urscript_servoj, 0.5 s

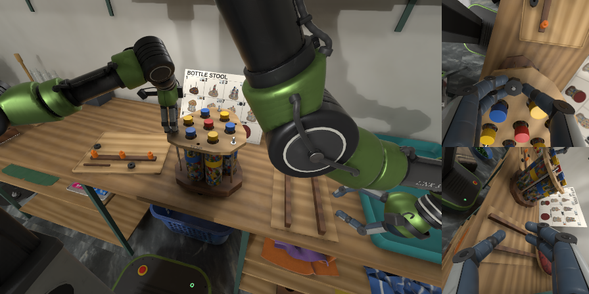R joints 78 22 57 0 -106 -121, 231 -566 178, 41 74 -54, 63 19 75, 32, tips 0 -25 145, 12 24 147, -12 24 147. L joints -54 -1 106 -36 -89 -116, 364 -66 238, -1 0 -100, 97 24 -1, 19, tips 0 18 143, 12 -20 146, -12 -17 146. Torso joints 844. Base. Camera -124 -343 604, 74 18 -64, 24 -97 0
servoj([1.3645, 0.3835, 1.0006, -0.0011, -1.8515, -2.1060]) # right
rq_move(191) # right
set_thumb([0.000, -0.025, 0.145]) # right
set_index([0.012, 0.024, 0.147]) # right
set_middle([-0.012, 0.024, 0.147]) # right
servoj([-0.9465, -0.0188, 1.8526, -0.6307, -1.5468, -2.0269]) # left
rq_move(216) # left
set_thumb([0.000, 0.018, 0.143]) # left
set_index([0.012, -0.020, 0.146]) # left
set_middle([-0.012, -0.017, 0.146]) # left
set_torso([0.844])
set_base([0.000, 0.000, 0.0000])

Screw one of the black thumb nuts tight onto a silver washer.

servoj([1.3636, 0.3832, 1.0012, -0.0011, -1.8512, -2.1049]) # right
set_thumb([0.000, -0.024, 0.146]) # right
servoj([-0.8244, -0.1238, 1.9606, -0.1557, -1.1528, -2.8959]) # left
rq_move(245) # left
set_thumb([0.000, 0.015, 0.142]) # left
set_index([0.012, -0.017, 0.145]) # left
set_middle([-0.012, -0.015, 0.145]) # left
set_base([0.000, 0.000, 0.0004])
